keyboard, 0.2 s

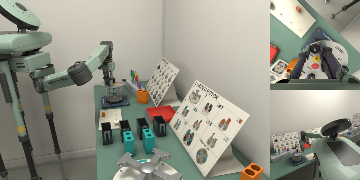R -189 446 1294, 0 100 -1, -76 0 65, 28. Base. Camera 624, -1 36 93, 100 3 0

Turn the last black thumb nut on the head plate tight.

> e25 x8
